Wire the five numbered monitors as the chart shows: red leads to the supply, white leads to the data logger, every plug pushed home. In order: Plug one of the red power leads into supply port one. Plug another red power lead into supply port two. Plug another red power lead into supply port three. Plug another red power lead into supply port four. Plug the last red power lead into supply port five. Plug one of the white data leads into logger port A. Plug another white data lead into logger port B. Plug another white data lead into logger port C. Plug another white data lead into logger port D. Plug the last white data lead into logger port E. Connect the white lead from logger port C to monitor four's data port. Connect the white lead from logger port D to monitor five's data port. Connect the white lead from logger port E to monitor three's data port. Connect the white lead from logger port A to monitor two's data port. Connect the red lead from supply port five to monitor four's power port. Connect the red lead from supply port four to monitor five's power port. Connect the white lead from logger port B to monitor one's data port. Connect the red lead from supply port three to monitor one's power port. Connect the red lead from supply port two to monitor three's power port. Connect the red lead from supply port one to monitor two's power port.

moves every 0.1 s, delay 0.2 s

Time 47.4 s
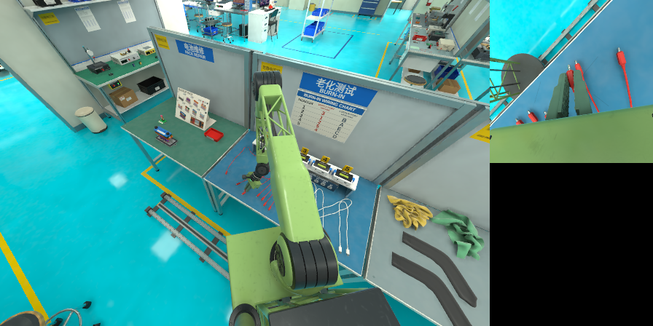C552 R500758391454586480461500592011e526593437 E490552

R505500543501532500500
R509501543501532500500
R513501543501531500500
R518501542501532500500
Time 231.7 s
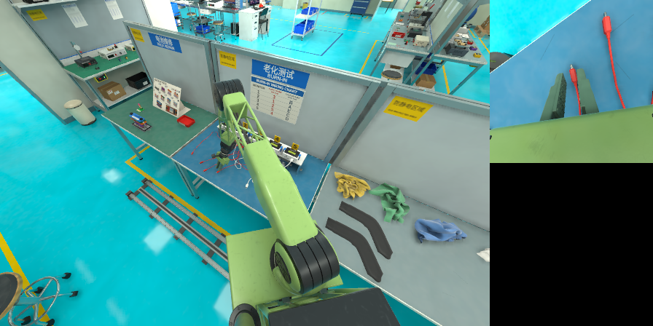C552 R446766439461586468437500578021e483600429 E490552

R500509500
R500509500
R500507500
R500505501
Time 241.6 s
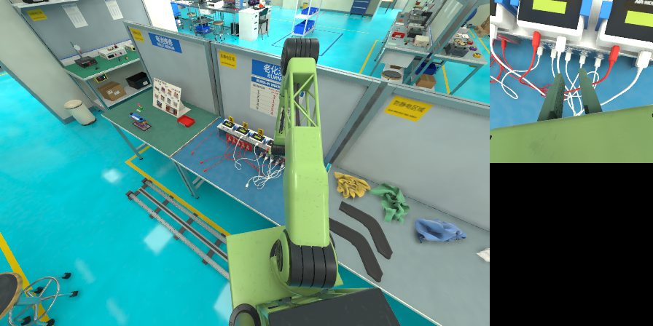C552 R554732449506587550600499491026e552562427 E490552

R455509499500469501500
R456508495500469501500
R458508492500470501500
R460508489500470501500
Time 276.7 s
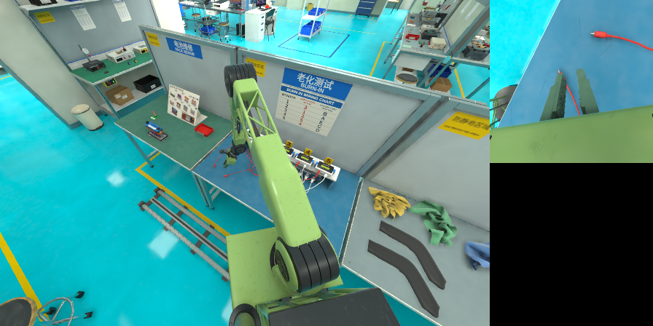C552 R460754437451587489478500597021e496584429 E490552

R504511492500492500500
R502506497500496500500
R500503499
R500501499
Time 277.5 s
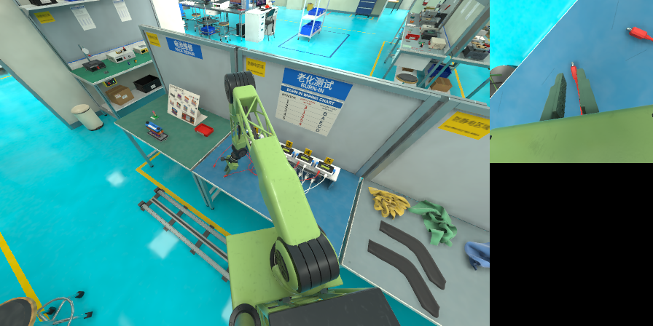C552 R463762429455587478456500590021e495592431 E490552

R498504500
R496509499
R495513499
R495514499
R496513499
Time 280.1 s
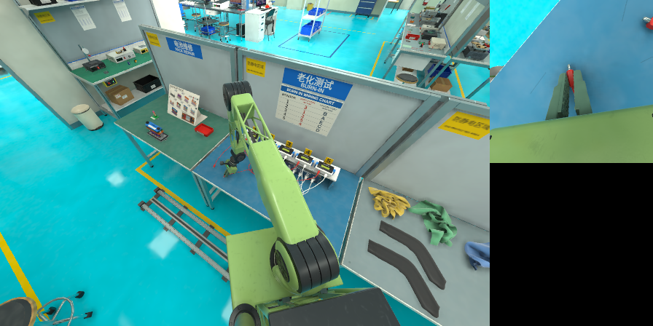C552 R460773429455587478456500590011e492603432 E490552

R496461514500514500500
R498458518500518500500
R505464521500523500500
R513474523500527500500
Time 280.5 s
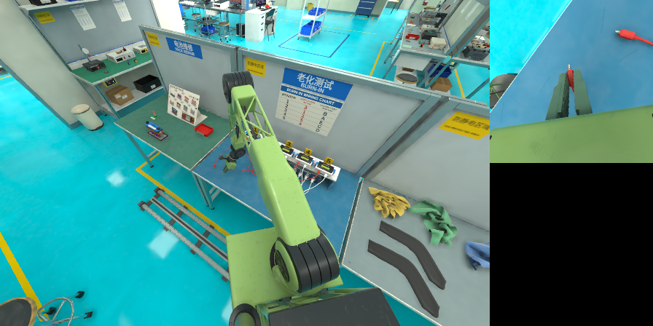C552 R459759433452586484469500595011e493589430 E490552

R522483524500529500500
R529488523500530500500
R535490522500531500500
R537490521501531500500
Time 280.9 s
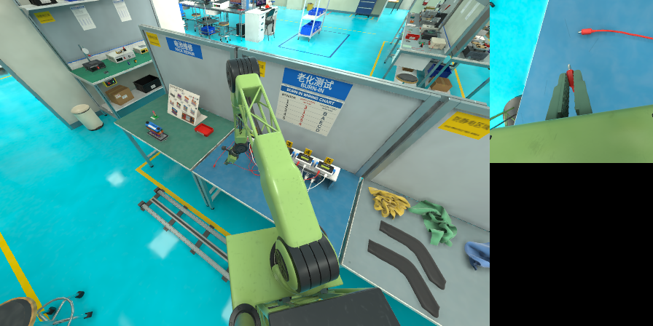C552 R465746443450587503508501600011e500577428 E490552

R541491519501530499500
R545491517500530499500
R548491516500531500500
R551491513500531500500
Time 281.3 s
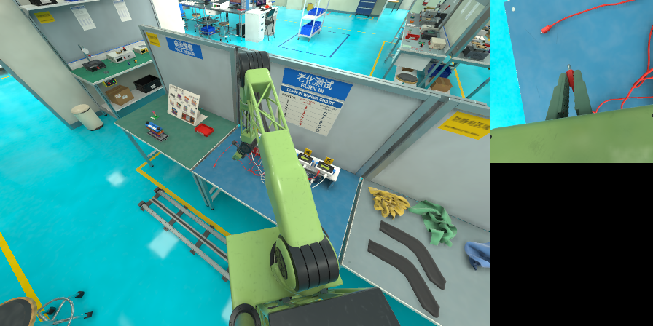C552 R481742452457586526553500585011e510572428 E490552

R553491510500531499500
R555491507500530499500
R557492502500530499500
R558492499500531499500
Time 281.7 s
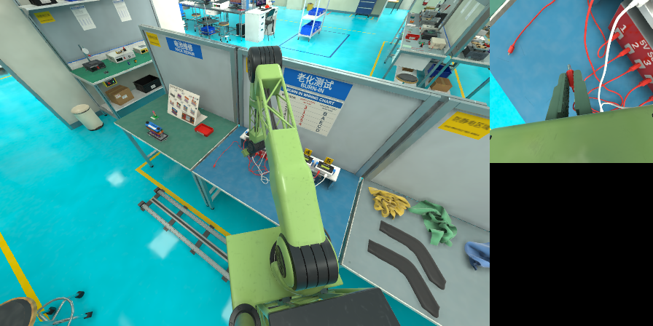C552 R504738458473586543586501551011e521567428 E490552

R558493496500531499500
R558494493500530499500
R558495488500529499500
R556496486500529499500
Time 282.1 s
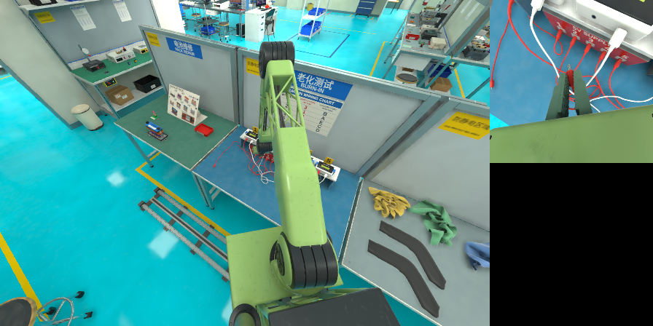C552 R530734457496587550600501507011e532564428 E490552

R549501488500526500500
R541506493500523500500
R531512499500518499500
R521515504499513499500
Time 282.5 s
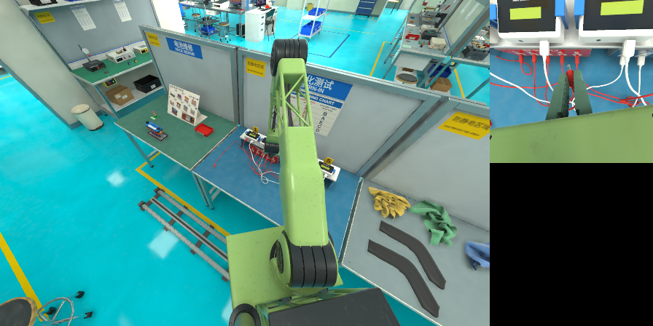C552 R554733452517587547593501464011e544562428 E490552

R513511506499507500500
R507504506500503500500
R503500504
hold
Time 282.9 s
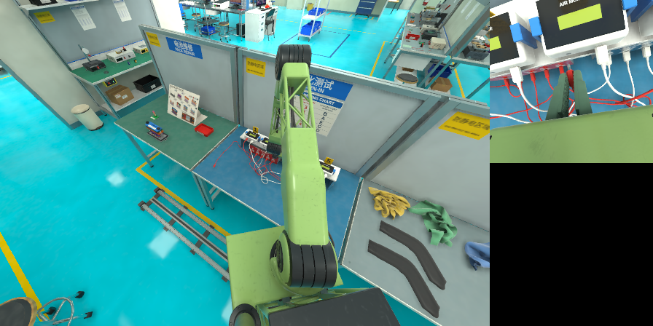C552 R565738453527587542584500446011e548567430 E490552

hold
R500500500
hold
hold
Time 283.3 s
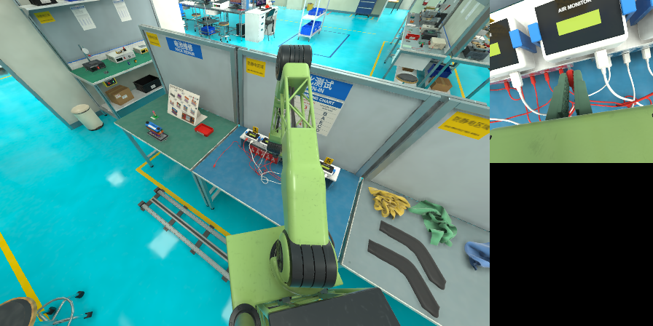C552 R566738454527587542584500445011e549567430 E490552

hold
R501500501
R503500503501501499500
R504500504
R503500504
R503500504
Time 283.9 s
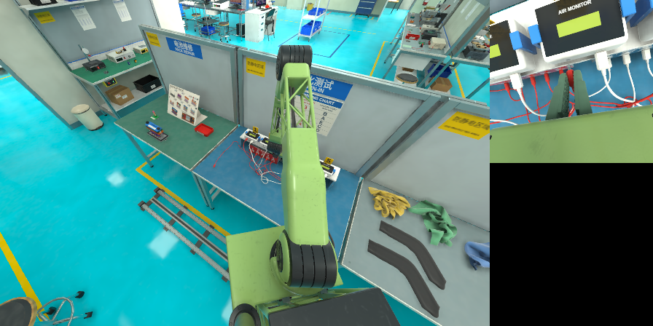C552 R566738455528586542583500445011e549568430 E490552

R503500504
R504500505
R504500506
R504500507
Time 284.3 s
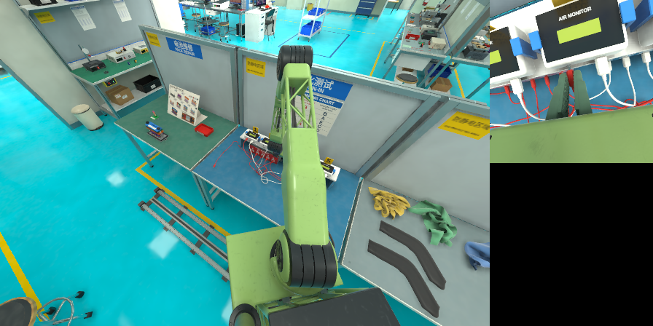C552 R568738456528586542583500444011e550568430 E490552

R504500507
R505500508
R505500508
R504500506
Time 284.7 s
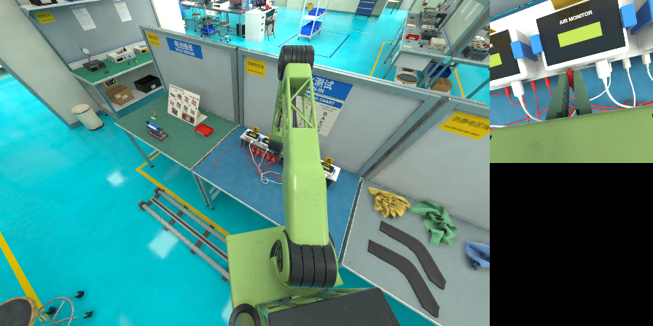C552 R569738457528587541583500444011e551568430 E490552

hold
R503500505
R502500504
R501500502
hold
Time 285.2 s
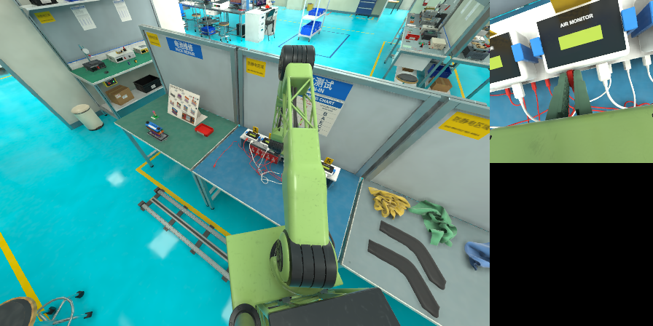C552 R569738458528587541583500444011e552568430 E490552

R501500501
hold
hold
R500500500500500500500
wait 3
R500500500500500500510
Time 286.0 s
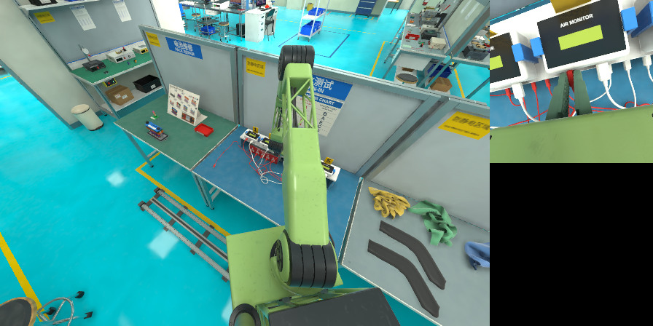C552 R569738458528586542583500445011e551568430 E490552

hold
hold
hold
R499498499
R498493497
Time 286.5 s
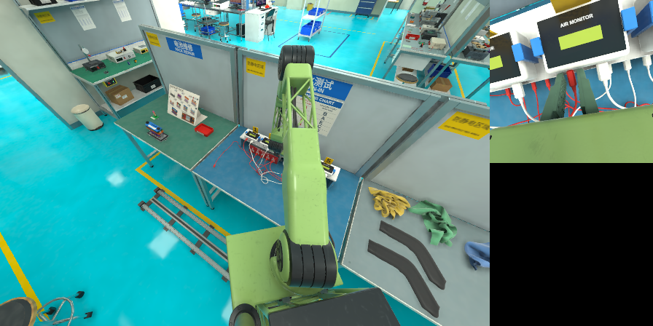C552 R569738458528586542583500445021e551568430 E490552

R494488494500498500500
R486486491500493500500
R476486492500487500500
R466490496500482500500
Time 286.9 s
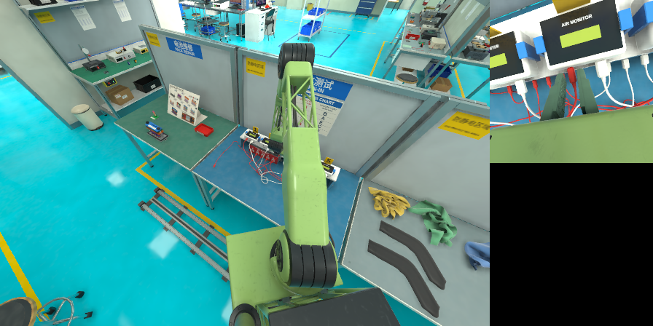C552 R567735456527586542584500446021e550565429 E490552

R456495502500478500500
R449500512500476500500
R447504518500475500500
R446506520500475500500
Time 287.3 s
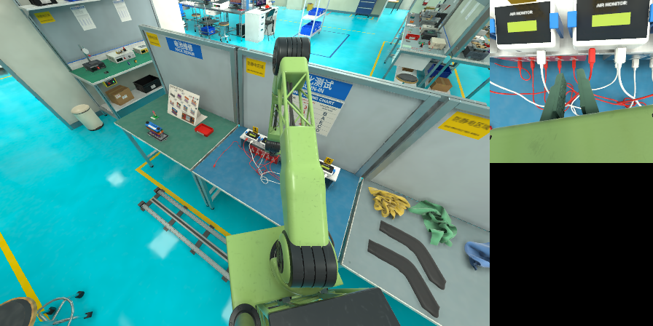C552 R552731455516586548595500469021e543561427 E490552

R444506518500475501500
R443506516500475501500
R444507513500474501500
R443507511500473500500
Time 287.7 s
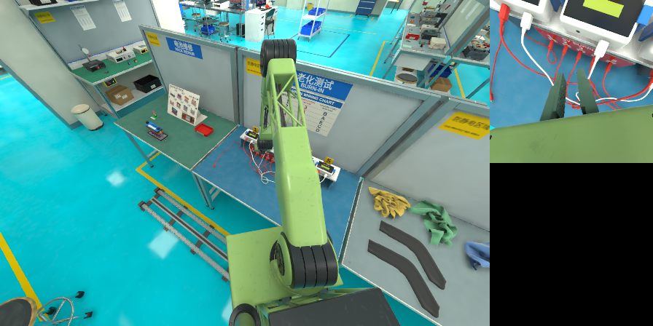C552 R528733463497586550600500507021e531563427 E490552

R443507508500473500500
R442507505500472501500
R444507503500471501500
R446507501499472501500
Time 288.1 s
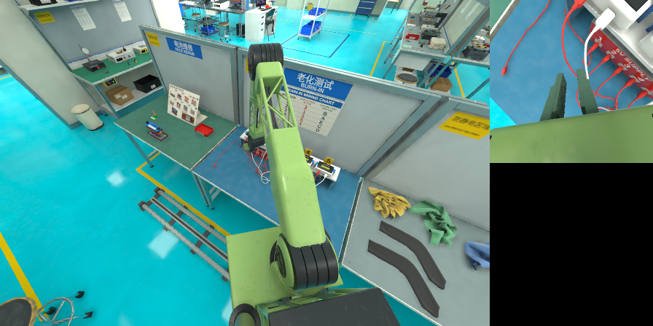C552 R503736468478587545589499546021e519566428 E490552

R448507498499473500500
R453508496500473500500
R457507495500474501500
R460506494500474501500
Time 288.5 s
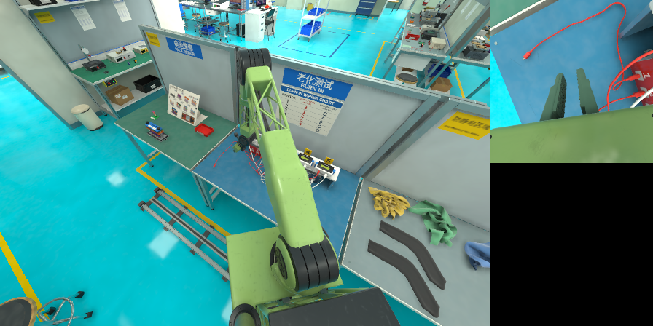C552 R479739468461587531562500579021e508570427 E490552

R462506493500474501500
R464507491500475500500
R467507491500474500500
R469507490500473501500
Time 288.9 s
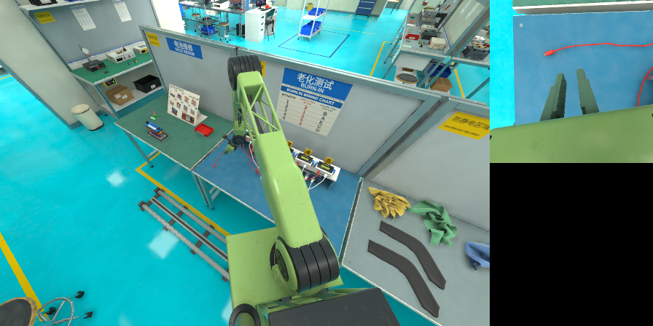C552 R460742465452587513526500597021e499576427 E490552

R471507490500473500500
R473507490500472500500
R475507490499470500500
R479509492499470500500
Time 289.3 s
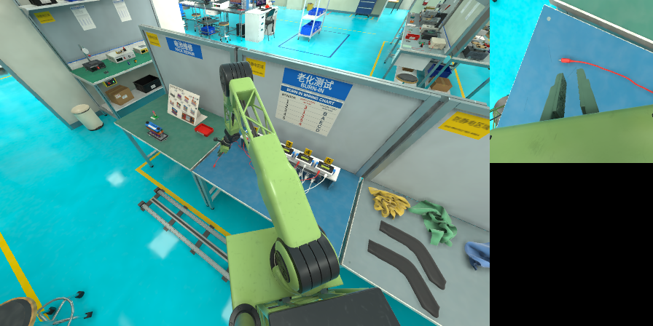C552 R446745461451587493485500599021e490582426 E490552

R482508494500470500500
R485507494500470500500
R488508497500471500500
R491509499500473501500
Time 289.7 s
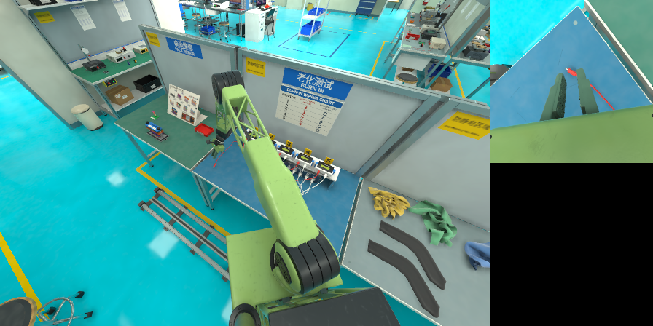C552 R436748457459587471442500582021e482591426 E490552

R497512500500475501500
R504515499500477500500
R508520498500480500500
R510521497500483500500
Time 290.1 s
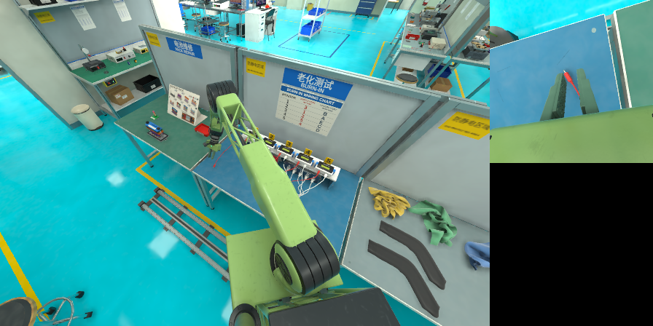C552 R433752456474586457414500550021e475601426 E490552

R509516497500488500500
R506510498500494500500
R504505499500497500500
R502502500
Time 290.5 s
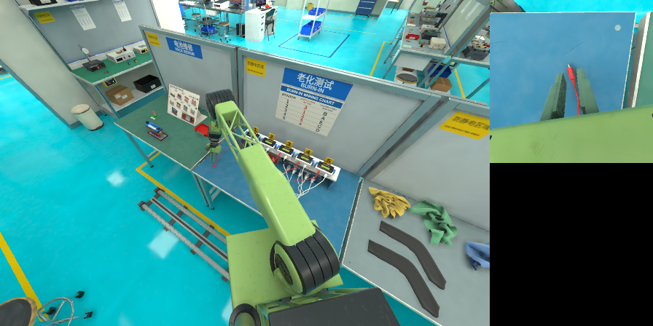C552 R437761455486586451404500526021e472611426 E490552

hold
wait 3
R500500500
hold
hold
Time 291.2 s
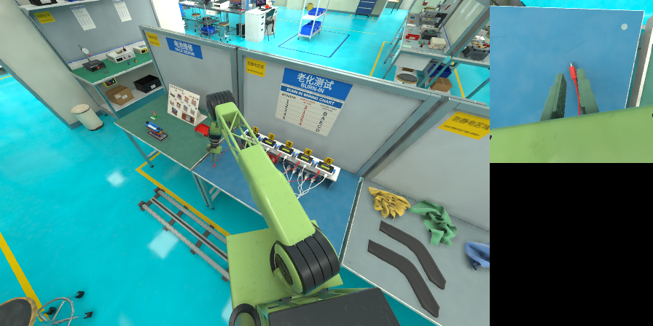C552 R438762455488586451403500524021e472612427 E490552

R500504498
R499509496500499499500
R499513495
R499514495501499500500
R500514497
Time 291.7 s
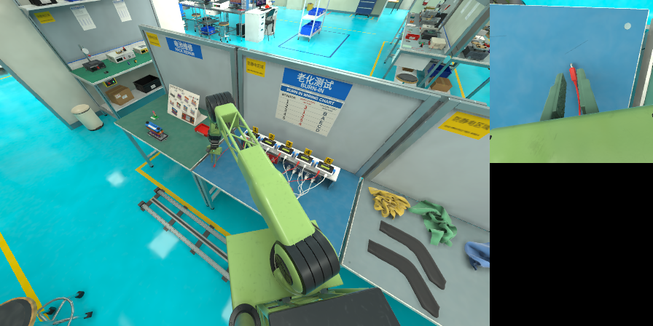C552 R437765454489586451403500523021e472614426 E490552

R500512498
R500510499
R500508500
R500506501
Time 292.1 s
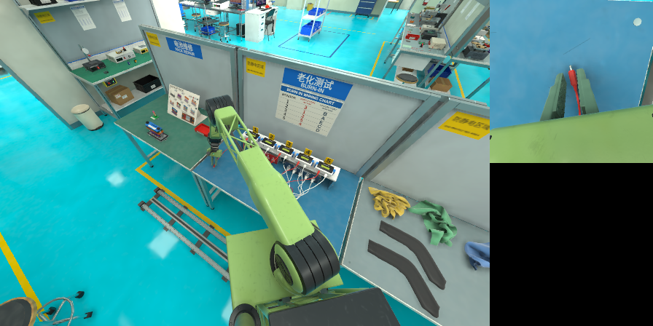C552 R437771452489587452403500522021e471618426 E490552

R500505501
R500503500
R500502499
R500502500
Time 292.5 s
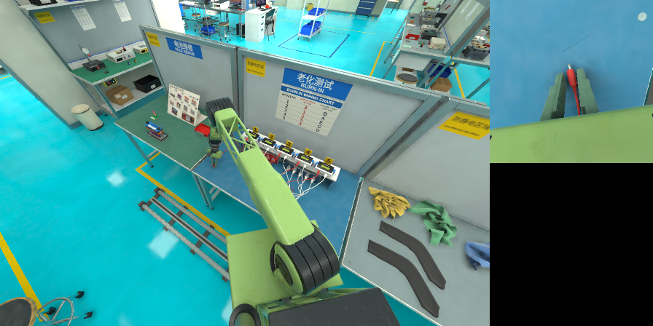C552 R437773453489587452403500522021e471621427 E490552

R500501500500500500479
hold
hold
hold
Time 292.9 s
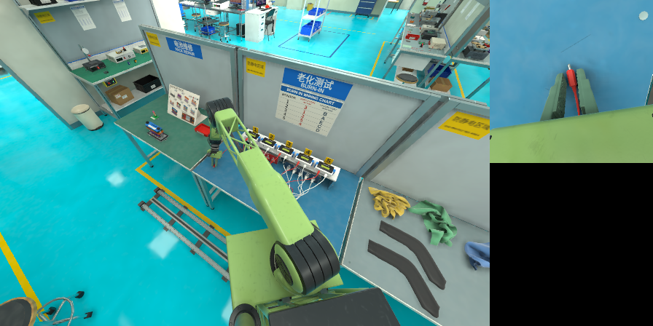C552 R437773453489587452403500522017e471621427 E490552

hold
hold
hold
hold
